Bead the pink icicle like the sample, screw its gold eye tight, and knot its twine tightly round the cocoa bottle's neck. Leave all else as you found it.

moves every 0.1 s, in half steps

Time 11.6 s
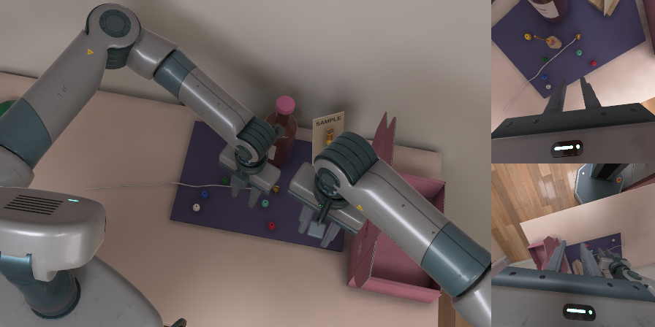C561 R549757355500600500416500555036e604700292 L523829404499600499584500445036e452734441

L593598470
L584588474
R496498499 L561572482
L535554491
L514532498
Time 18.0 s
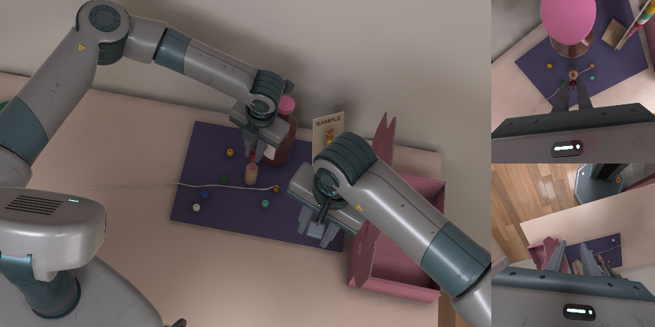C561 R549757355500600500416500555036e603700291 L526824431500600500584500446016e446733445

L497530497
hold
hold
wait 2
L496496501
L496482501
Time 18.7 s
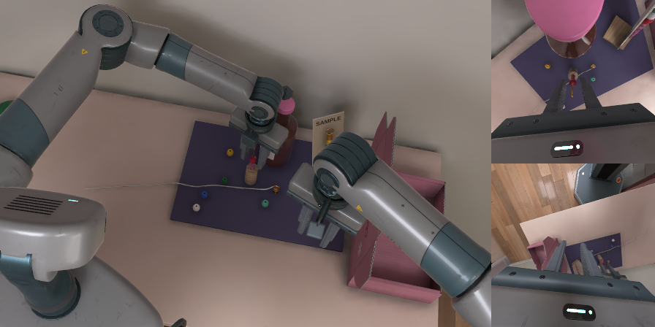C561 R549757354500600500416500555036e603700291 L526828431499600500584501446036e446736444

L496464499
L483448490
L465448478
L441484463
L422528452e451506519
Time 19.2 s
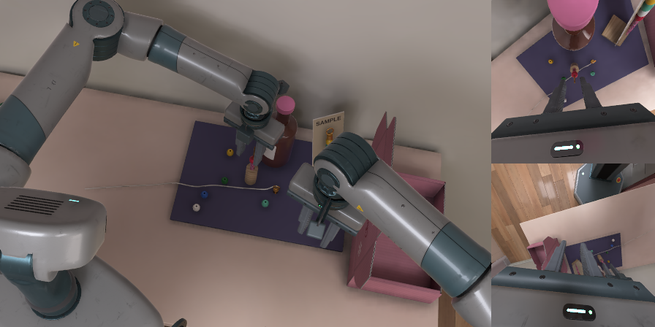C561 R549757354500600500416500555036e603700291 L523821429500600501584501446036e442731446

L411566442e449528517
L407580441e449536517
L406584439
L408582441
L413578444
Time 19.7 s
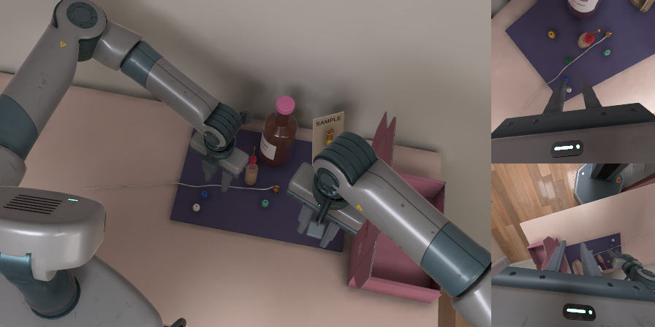C561 R549757355500600500416500555036e603699291 L505835418500600501584501446036e432738450

L424570451498500499500
L445558464
L465544478
L485526489500500500500
hold
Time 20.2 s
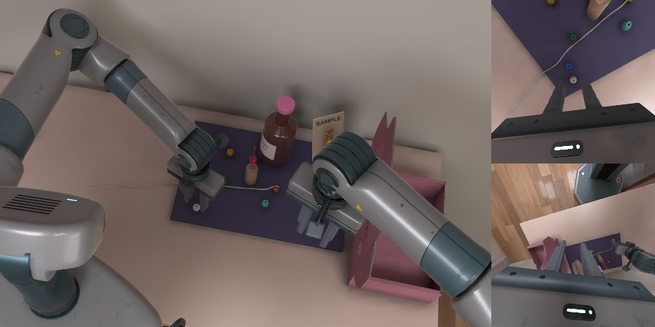C561 R548757354500600500416500555036e603699291 L493848410500600500584500446036e426747450

hold
hold
hold
L498512500
L498524500e507514496
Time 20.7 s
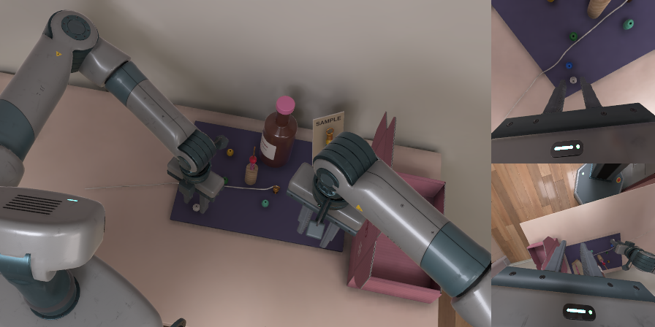C561 R548757354500600500416500555036e603699291 L492850410500600500584500446036e426748450

L498532499e509516496
L498530499
L498522499
L498510499500500500477
hold
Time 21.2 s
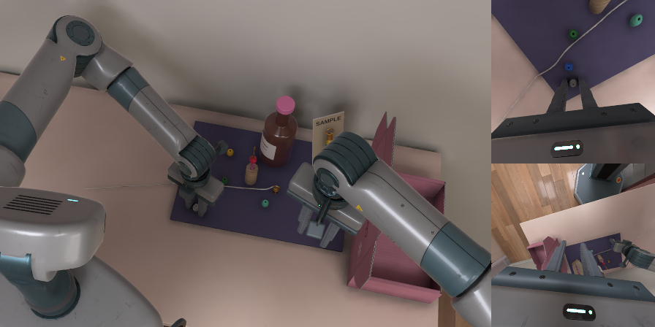C561 R548757354500600500416500555036e603700291 L492855410500600500584500446027e427751450

hold
L498498500
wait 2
L498496500
L498480499
L500458500
L502424501
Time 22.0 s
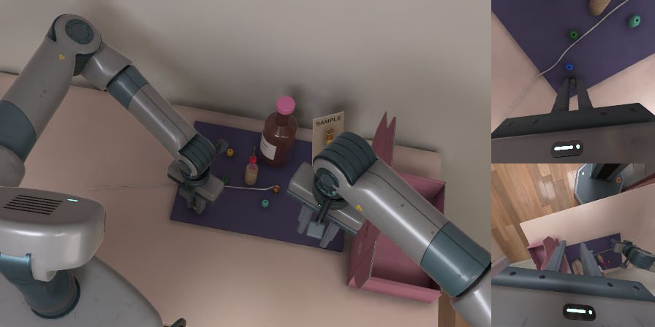C561 R548757355500600500416500555036e603700291 L492853410500600500584500446016e427749450

L510398506
L525380518e505422505
L544376528e517414502
L565382543
L579392552
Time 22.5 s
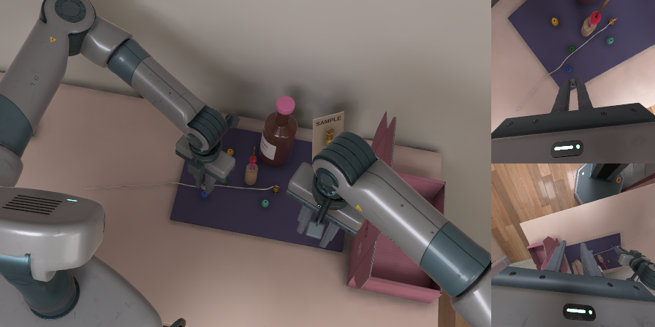C561 R548757354500600500416500555036e603700291 L499829414500600500584500446016e428733451

L587398558
L590402560
L590402560
L588408560
L577434552
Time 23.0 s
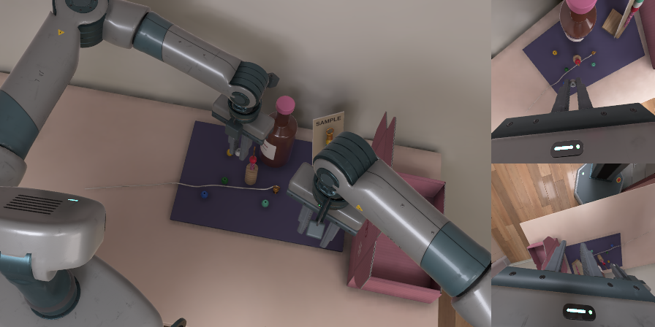C561 R549757354500600500416500555036e603699291 L518809427499600499584500446016e438723447

L563466544e550488479
L538500527e538506486
L518520514e521514493
L503522503
hold
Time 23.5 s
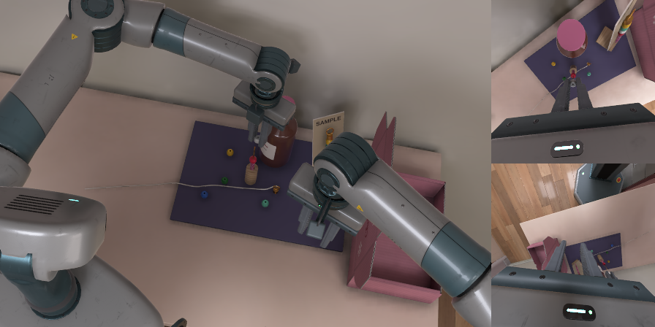C561 R549757354500600500416500555036e603700291 L527807433499600499584500446016e445723445

hold
hold
hold
hold
L493506496
L489512490
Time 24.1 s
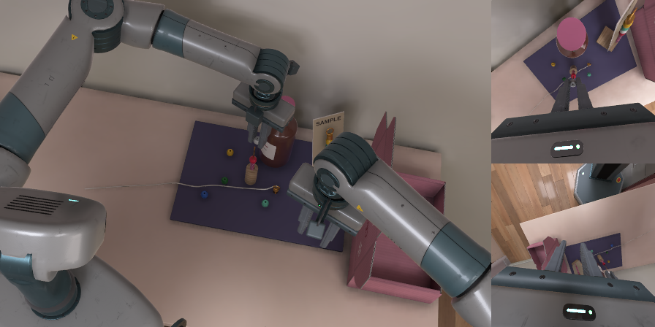C561 R549757354500600500416500555036e603700291 L527808432500600500584500446016e444723445

L489516488
L492514492
L495514497
L498514499
L498522499
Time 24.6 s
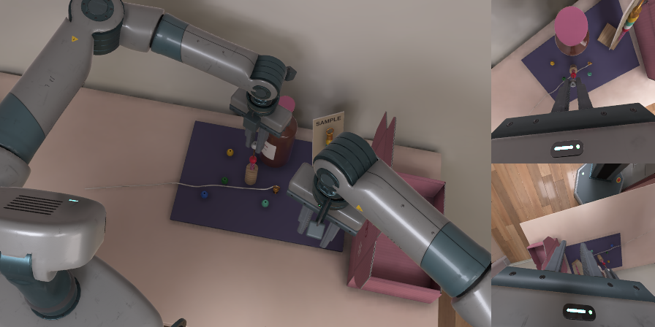C561 R549757354500600500416500555036e603700291 L526812431500600500584500446016e444725445

L498532499
L496548499
L496558499
L496554499
L498542499500500500520
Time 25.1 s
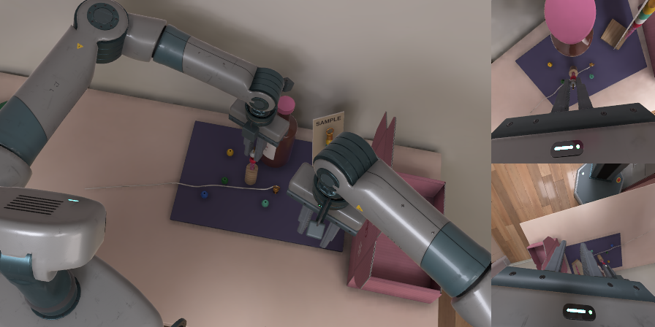C561 R549757354500600500416500555036e603700291 L526822431500600500584500446016e445732445

hold
L498510499
hold
hold
hold
L498494499e502494500
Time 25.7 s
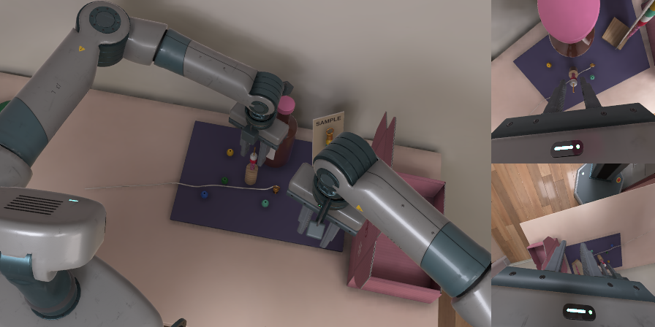C561 R549757354500600500416500555036e603700291 L526825431499600500584500446036e445734445

L498478499e502486500
L498456499e500472498
L502422491501498498500e500456500
L508402482502494500500e503446495
L520408464500490500500e519446487
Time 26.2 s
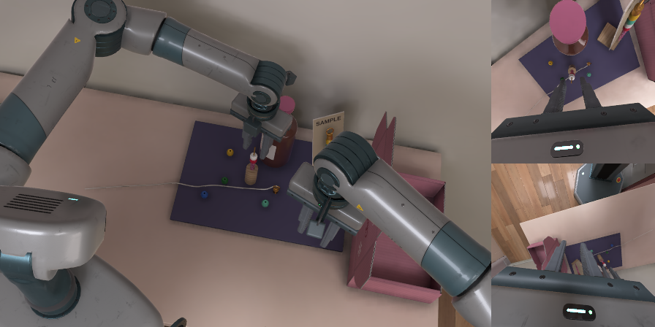C561 R548756355500600500416500555036e603699291 L527812430500600500585500447036e445727445

L526442450500486500500
L524474450500486500500
L521494460500488500500
L521520460500488500500
L525544454500486498500
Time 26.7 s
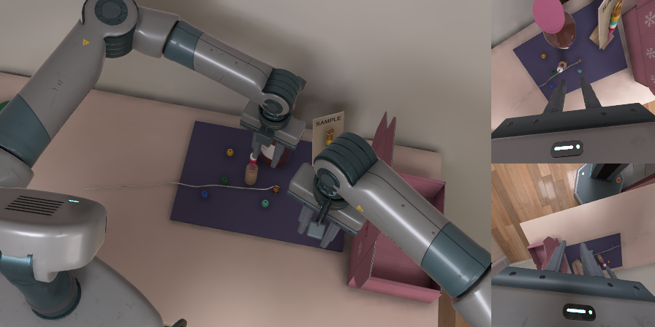C561 R549757354500600500416500555036e603700291 L533809420500600500590500456036e451722441

L524576457500486498500
L520602464500490498500
Re500500502 L509622479500494500500e529578484
L503628489e521582486
L500626498e519580485
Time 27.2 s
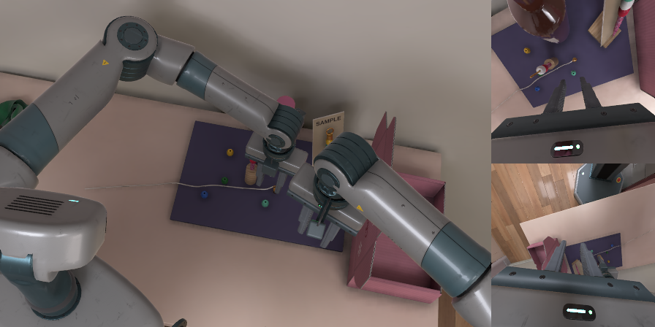C561 R549757354500600500416500555036e603699291 L536832414500600500592500461036e458736438

L498620499e516580483
L498596499e513566484
L498570499e509552487
L498538500e504530493
L498516499e500512498
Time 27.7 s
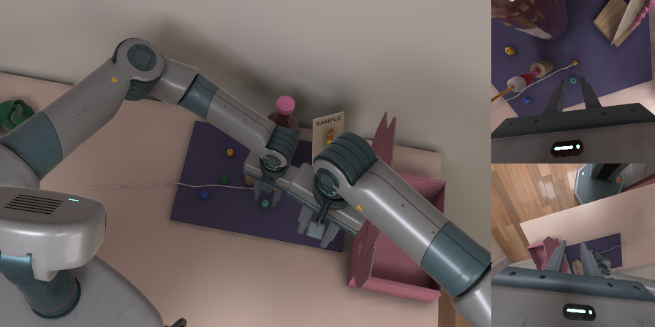C561 R549757354500600500416500555036e603699291 L536849414500600500592500461036e460748435

hold
hold
hold
hold
L498510499
L498522499
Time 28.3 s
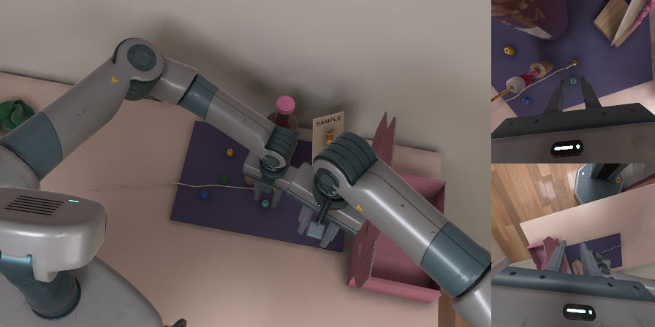C561 R549757354500600500416500555036e603699291 L536849414500600500592500461036e460748435

L496532499
L496530499498500500500
L496520499
hold
L498502500
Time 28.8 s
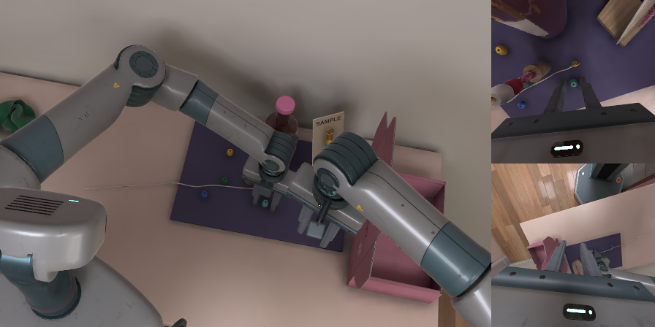C561 R549757354500600500416500555036e603699291 L536855414500600499592500461036e461752434

hold
L498498500502500500477
L498498499
hold
hold
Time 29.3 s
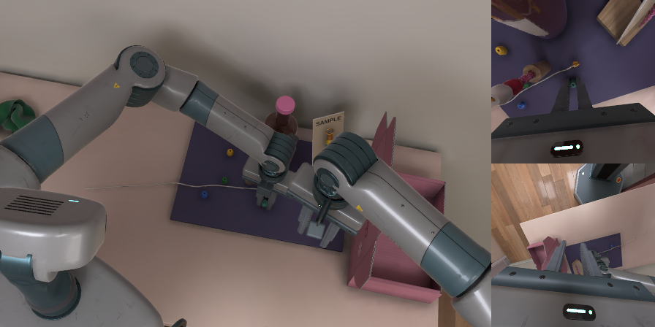C561 R549757354500600500416500555036e603699291 L536855414500600500592500461016e461752434

hold
hold
L498488499
L498472499
L498444500
L498416500e495448512
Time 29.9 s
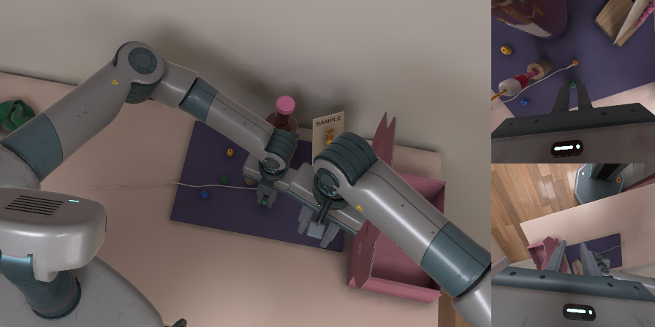C561 R549757354500600500416500555036e603699291 L536850414500600500592500461016e460750435

L498388500e491430515
L498370499e493418512
Re502504501 L496362501498500500500e489416513
L493358506e483418513
L485368520e473426515
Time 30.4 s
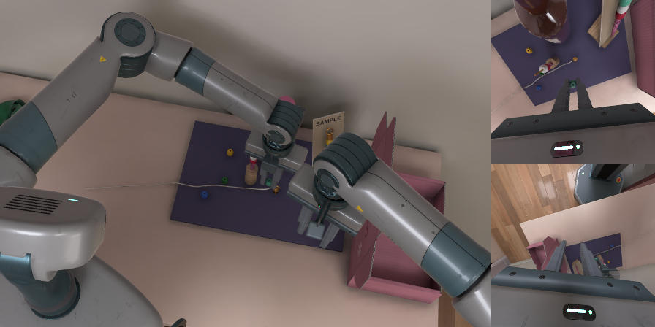C561 R549757354500600500416500555036e603699291 L536826415500600500592500461016e458733438

L473378546e461428518
L460406570e450446523
L453434589
L455466582
L464492563
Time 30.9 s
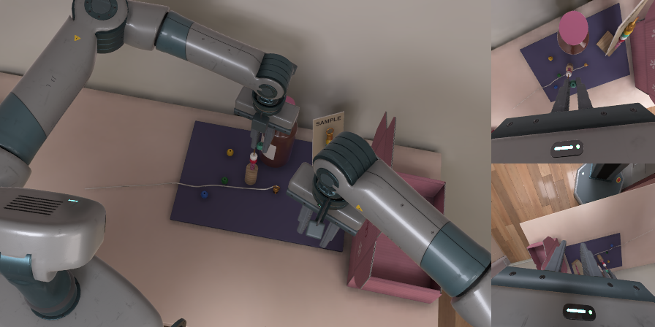C561 R548757355500600500416500555036e603699291 L528807430500600499592500461016e447722444

L478506535
hold
hold
hold
hold
hold
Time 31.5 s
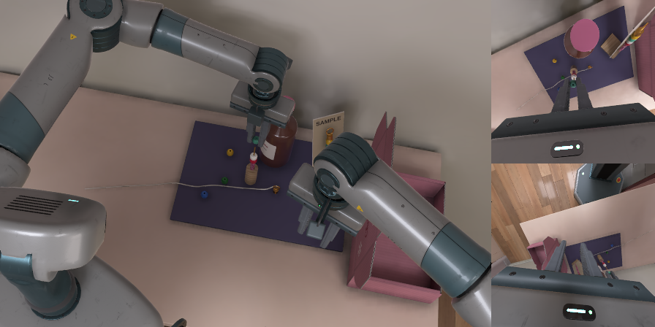C561 R549757354500600500416500555036e603700291 L527808433500600499592500461016e444723445

hold
L496504493
L497512486
L497516486
L496516493
L497514497
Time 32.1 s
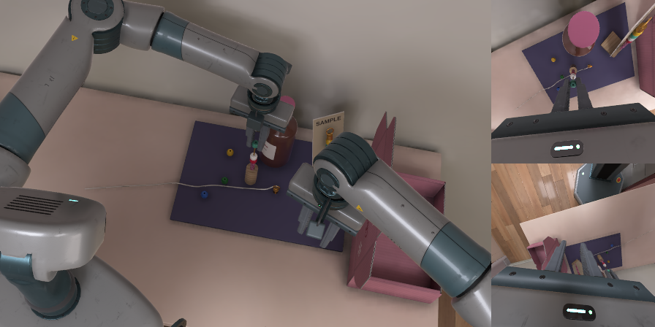C561 R549757354500600500416500555036e603700291 L526810431500600500592500461016e444724445

L496516499
L498528499
L496540499
L497546497
L496540499500500500520
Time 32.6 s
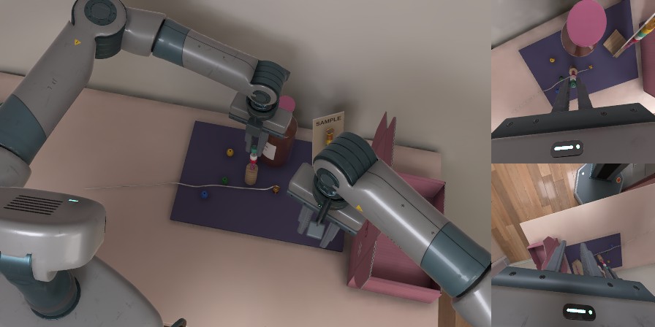C561 R549757354500600500416500555036e603700291 L526817431500600499592500461016e445729445

L498524499
L498510499
hold
hold
hold
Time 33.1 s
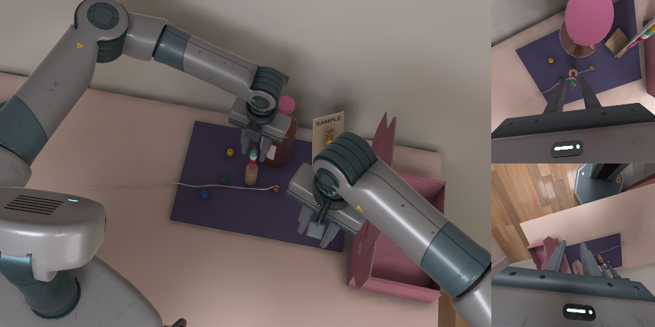C561 R549757354500600500416500555036e603700291 L526820431500600499592500461036e445731445

L498496499
L498482499e501484498
Re500502502 L496462501e498474500
L488438511502506500500
L476424529502514500500
L457442557500530500500
